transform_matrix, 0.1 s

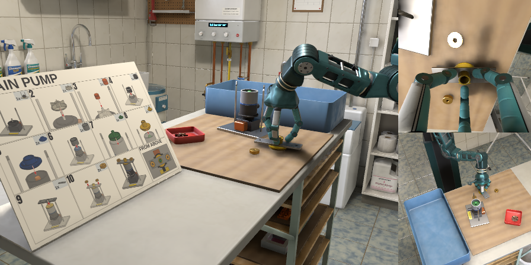R 381 238 41, 0 0 -100, -98 19 0, 37, tips 0 -27 152, 23 13 152, -23 13 152. Base. Camera -196 1160 371, 67 -68 -29, -71 -70 2
matrix: -0.188 -0.982 -0.004 0.381 -0.982 0.188 -0.001 0.238 0.002 0.004 -1.000 0.041; gripper: 0.037; thumb: 0.000 -0.027 0.152; index: 0.023 0.013 0.152; middle: -0.023 0.013 0.152
base: 0.000 0.000 0.000

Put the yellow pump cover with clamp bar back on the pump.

matrix: -0.188 -0.982 -0.003 0.381 -0.982 0.188 -0.001 0.238 0.001 0.003 -1.000 0.042; gripper: 0.034; thumb: 0.000 -0.024 0.152; index: 0.021 0.012 0.152; middle: -0.021 0.012 0.152
